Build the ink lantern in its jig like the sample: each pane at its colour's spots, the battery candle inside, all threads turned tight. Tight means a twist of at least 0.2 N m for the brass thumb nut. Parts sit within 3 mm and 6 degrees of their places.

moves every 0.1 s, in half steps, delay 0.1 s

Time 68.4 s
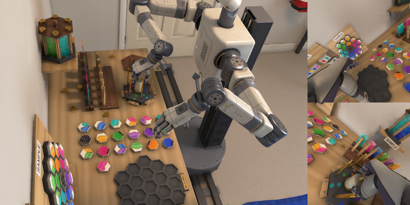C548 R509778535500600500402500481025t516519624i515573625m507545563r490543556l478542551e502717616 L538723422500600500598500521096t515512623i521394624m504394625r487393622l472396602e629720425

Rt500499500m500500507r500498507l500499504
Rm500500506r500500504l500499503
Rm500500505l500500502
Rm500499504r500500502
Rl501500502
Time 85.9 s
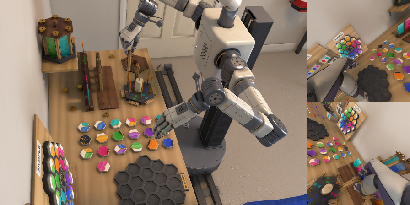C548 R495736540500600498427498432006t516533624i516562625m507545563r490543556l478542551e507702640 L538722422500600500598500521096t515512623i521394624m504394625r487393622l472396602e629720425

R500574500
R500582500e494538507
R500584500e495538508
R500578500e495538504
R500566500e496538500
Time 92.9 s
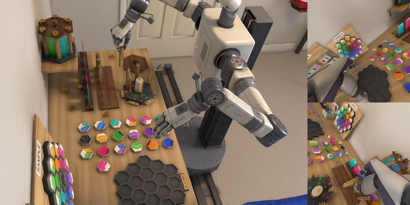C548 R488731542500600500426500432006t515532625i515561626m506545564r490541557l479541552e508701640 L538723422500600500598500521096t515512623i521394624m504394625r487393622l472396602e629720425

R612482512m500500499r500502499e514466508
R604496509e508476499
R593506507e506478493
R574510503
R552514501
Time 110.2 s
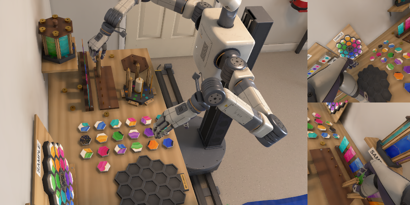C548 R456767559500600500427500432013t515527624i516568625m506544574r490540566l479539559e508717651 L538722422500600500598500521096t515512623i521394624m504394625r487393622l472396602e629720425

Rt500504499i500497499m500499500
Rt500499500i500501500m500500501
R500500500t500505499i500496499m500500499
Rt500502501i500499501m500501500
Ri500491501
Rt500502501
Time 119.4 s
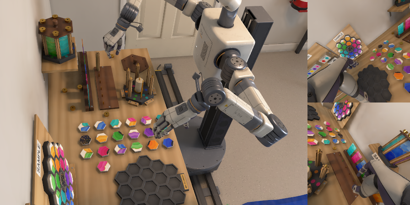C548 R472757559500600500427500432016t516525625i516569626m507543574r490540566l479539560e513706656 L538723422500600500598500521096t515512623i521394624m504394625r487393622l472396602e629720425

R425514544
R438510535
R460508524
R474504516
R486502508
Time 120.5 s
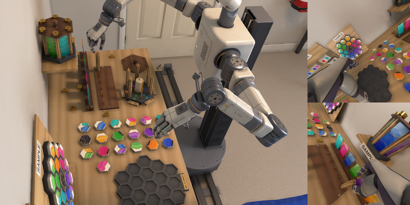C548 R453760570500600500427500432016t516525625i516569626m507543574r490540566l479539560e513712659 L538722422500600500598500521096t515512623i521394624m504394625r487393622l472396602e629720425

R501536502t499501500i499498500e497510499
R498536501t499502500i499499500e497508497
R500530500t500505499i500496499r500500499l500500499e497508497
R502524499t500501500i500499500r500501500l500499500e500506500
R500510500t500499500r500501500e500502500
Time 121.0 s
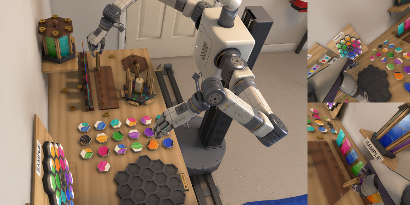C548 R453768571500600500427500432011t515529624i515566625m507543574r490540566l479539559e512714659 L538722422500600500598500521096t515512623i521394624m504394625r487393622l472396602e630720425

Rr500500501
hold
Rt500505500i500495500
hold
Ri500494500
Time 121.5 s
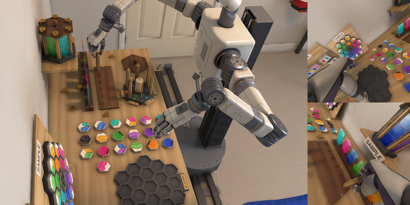C548 R453769570500600500427500432010t515529624i515565626m507543574r490540567l479539560e512714659 L538722422500600500598500521096t515512623i521394624m504394625r487393622l472396602e629720425

Rt500505500i501494500
Rt500503499i500496499r500500499
Rt501509497i502491497m500500498r500500497l500501498
R500502500t501514495i502487495m500500497l501500497
Rt501515495i502487495r500500497
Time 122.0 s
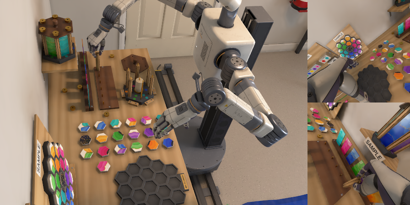C548 R453769570500600500427500432006t515531624i516561625m507543573r490540565l479539559e512714659 L538722422500600500598500521096t515512623i521394624m504394625r487393622l472396602e629720425

R500498500i502486495m500500497r500500497l501501497
R500482500m500500497r500500497l501501497
R502464499m500500497r500500497
R507444495m500500497r500500497l500500498
R514432486
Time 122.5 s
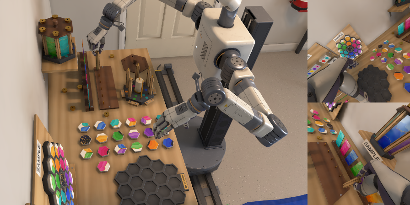C548 R453765570500600500427500432005t515532624i515561625m507544569r490540561l480540554e513713659 L538722422500600500598500521096t515512623i521394624m504394625r487393622l472396602e629720425

R532422466m500500497r500501497l500500498
R551420448e498452477
R565426434t502514496m500500497l500501498
R571432428
R574440424m500501498r499501499
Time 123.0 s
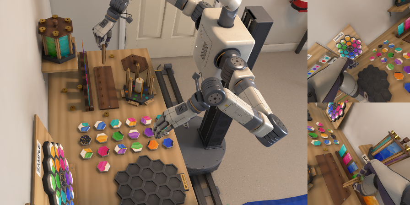C548 R464746560500600500427500432005t515532624i515561625m507544565r491541557l479540552e513704655 L538722422500600500598500521096t515512623i521394624m504394625r487393622l472396602e629720425

R576442424
R577446423l500501499e495450444
R579448422r500501499e498448439
R582452423e501450435
R585458426e503454435
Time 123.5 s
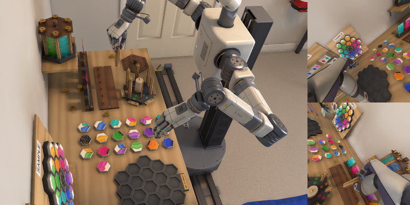C548 R483732541500600500427500432005t515532624i515561625m507545563r490542556l478542551e511692642 L538722422500600500598500521096t515512623i521394624m504394625r487393622l472396602e629720425

R590466429e506456433
R593474430e508458433
R591486437
R582496447
R563510463
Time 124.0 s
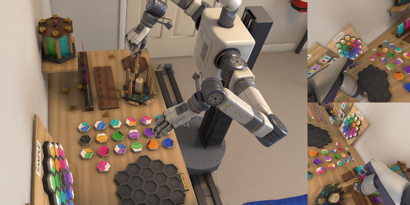C548 R505726524500600500427500432005t515532624i515561625m507545563r490542556l478542550e513682626 L538722422500600500598500521096t515512623i521394624m504394625r487393622l472396602e629720425

R544522475
R522526489
R507522497
R500514500
hold
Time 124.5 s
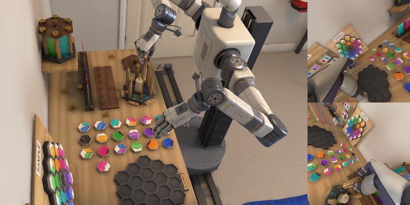C548 R513731520500600500427500432005t515532624i515561625m507545563r490542556l478542550e513680619 L538723422500600500598500521096t515512623i521394624m504394625r487393622l472396602e629720425

hold
R500500500
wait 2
R500504500
R497510499
R497514499
R499512498
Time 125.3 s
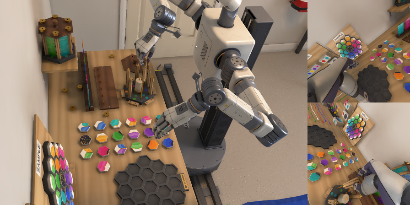C548 R513732520500600500427500432005t515532624i515561625m507545563r490542556l478542550e512681619 L538722422500600500598500521096t515512623i521394624m504394625r487393622l472396602e629720425

hold
hold
hold
R500512500
R500524500e497502499
R500544500
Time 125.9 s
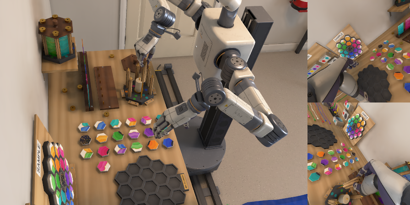C548 R513733519500600500427500432005t515532624i515561625m507545563r490542556l478542550e512682618 L538722422500600500598500521096t515512623i521394624m504394625r487393622l472396602e629720425

R501558502
R501576502
R500582500
R500584500e486534486
R500578500
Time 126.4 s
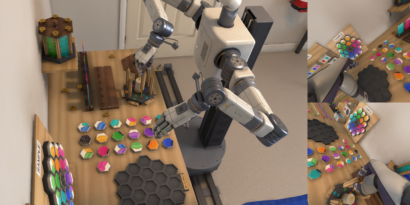C548 R513749520500600500427500432006t515532624i516561625m507545563r490542556l478542550e509688617 L538722422500600500598500521096t515512623i521394624m504394625r487393622l472396602e630720425

R499568498
R499554498
R500540500
R500526500t501511497i501491497
R499514498t500504499i500497499
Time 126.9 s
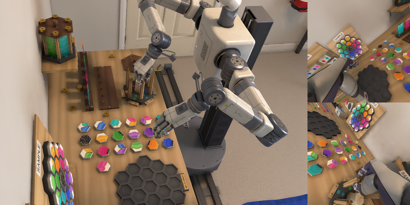C548 R513764520500600500427500432006t515532624i516560625m507545563r490542556l478542550e506696614 L538722422500600500598500521096t515512623i521394624m504394625r487393622l472396602e629720425

Rt500499500i500501500
Rt500497500i500503500
Rt500495500i500505500
Rt500495500i499506500m500500502r500500503l501498502
Rm499499507r500499504l500498505
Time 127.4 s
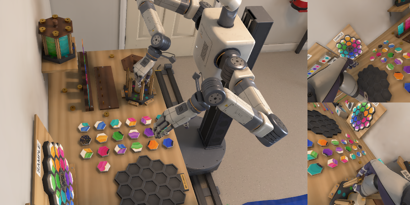C548 R513766519500600500427500432011t515528624i516563625m507545563r490542556l478542550e506697614 L538722422500600500598500521096t515512623i521394624m504394625r487393622l472396602e629720425

Ri500502500m499499509r500498507l500499504
Ri500501500r500500504l500499506
Rm500500505r500500504
Rr500500502l501499504
Rr500500502
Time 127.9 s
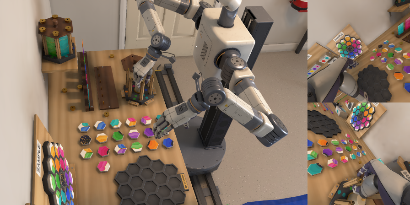C548 R513766519500600500427500432016t515525624i515569625m506543572r490541563l478539557e506697614 L538722422500600500598500521096t515512623i521394624m504394625r487393622l472396602e629720425

Rt500501500r500500502
Rr500500502
R500488500r500499501
R500470500r500499501
R498454501500502500500t500505500i500496500e511470506
R498450501e513466506
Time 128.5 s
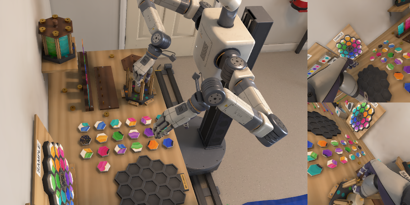C548 R513763519500600500427500432015t515526624i515569625m506543574r490540566l479539559e506696614 L538723422500600500598500521096t515512623i521394624m504394625r487393622l472396602e629720425

R483454496499508503500t500505500i500496500
R459468488497516503500t500504500i500495500
R428484481497524503500
R403498475496528506500t500504499i500496499r500500499
R388508477497532508500t500500499i500499500r499500500e497514469
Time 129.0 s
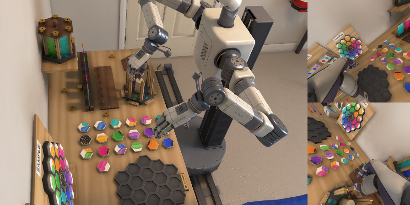C548 R503754517498600498419497442005t515532624i515562625m506543574r490540566l479539559e508691614 L538722422500600500598500521096t515512623i521394624m504394625r487393622l472396602e629720425

R383516479497534508500t501505499i501495499r500500499e497516465
R381520482497534508500t501509497i502491497m500500497r500500497l500501498e496522461
R381524482497532508500t501513496i502487495l501500497e495530459
R382524483497530510500t499496501i499503501m500500501r500500501l500500501e496534452
R387526484497526510500r500500502l500500502e498536451
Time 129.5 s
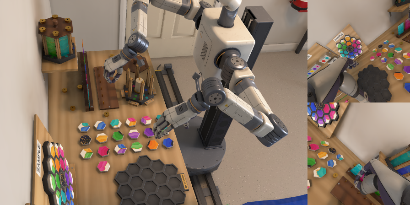C548 R474758512491600497406491466000t516541622i517553622m506543571r490540563l479539557e507696605 L538722422500600500598500521096t515512623i521394624m504394625r487393622l472396602e630720425

R398522486498520507500m500500502l500500502e500536455
R413518486498516505500m500500501r500500501e501534459
R434514489
R455510494499506503500
R475506497i500501500
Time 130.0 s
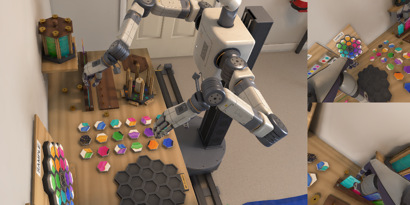C548 R453763509487599497403487480004t515533624i516560625m506543574r490540566l479539559e507704594 L538722422500600500598500521096t515512623i521394624m504394625r487393622l472396602e630720425

hold
R497500499
hold
R500500500
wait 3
R500510500
R500520500
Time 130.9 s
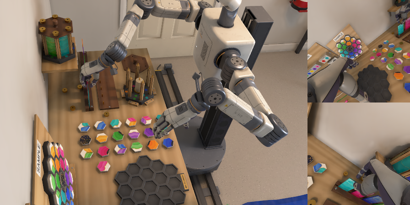C548 R450764508487599497403486481004t515533624i516561625m506543574r490540566l479539559e507706593 L538722422500600500598500521096t515512623i521394624m504394625r487393622l472396602e630720425

R501528502
R500526500
R500522500
R500518500t500504500i500496500
hold
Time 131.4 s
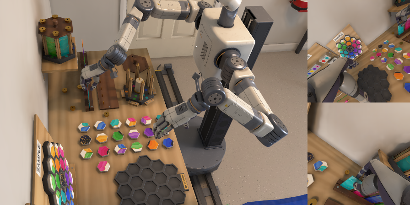C548 R450769508487599497403486481004t515533624i516561625m506543574r490540566l479539559e506709593 L538722422500600500598500521096t515512623i521394624m504394625r487393622l472396602e630720425

Rt500504500
Rt500504500i500496500
Rt500504500i500496500
Rt500504500
R500500500t500504500i501495500
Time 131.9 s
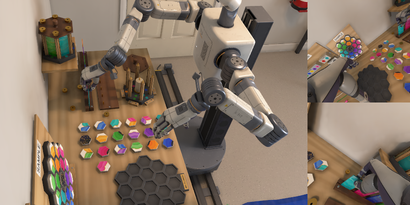C548 R450770508487599497403486481000t515538624i516555625m506543574r490540566l479539559e506710593 L538722422500600500598500521096t515512623i521394624m504394625r487393622l472396602e630720425

Rt501503499i501497499
Rt501506498i501492497m500500497r500500498l500501498
Rt501507497i501491496r500500497l501500497
Rt501513496i501492497m500500497
Rt501513497m500500497r500500497l501500497
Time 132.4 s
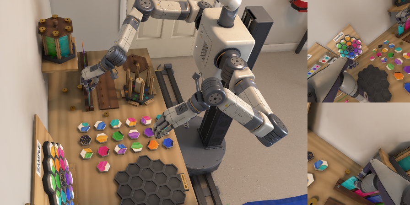C548 R450770508487599497403486481000t515538625i517551625m506543573r490540565l479539558e506710593 L538722422500600500598500521096t515512623i521394624m504394625r487393622l472396602e630720425

R500498500m500500497r500500497
R500488500t501513496m500500497l500500498
R500476500m500500497r500500497l500500498
R500464500501496502500
R504454500501488502500i501494498m500500497r500501497l500501498
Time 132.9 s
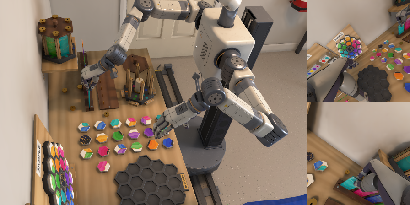C548 R450768508487599497403486481000t515538625i517551625m506543568r490540560l479539554e506709593 L538723422500600500598500521096t515512623i521394624m504394625r487393622l472396602e630720425

R523438504500472500500
R544424509502454499500m500500497l500501498
R563422514503440501500t502513496m500501498r499501498
R577424517503434501500e499460586
R584432519503432501500e501468581
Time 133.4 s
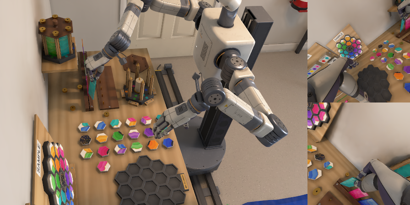C548 R457753510487599495412486455000t514538625i517551625m506544564r490541557l479541552e505701604 L538723422500600500598500521096t515512623i521394624m504394625r487393622l472396602e630720425

R586436516503432501500m500501499r500502499l500501499
R583444515503432501500
R582448518502432499500
R580452518502432499500
R580458518503434501500
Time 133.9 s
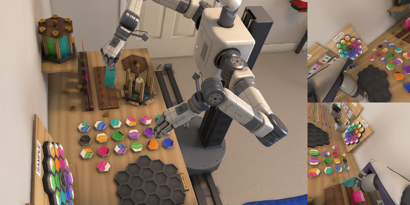C548 R476738513488599491447486417000t514538625i517551625m506545563r490543556l478542551e506697622 L538722422500600500598500521096t515512623i521394624m504394625r487393622l472396602e630720425

R583464520501432502500e498518529
R586470523501432502500
R587478524500432500500
R590486527503432501500
R589496530501434502500
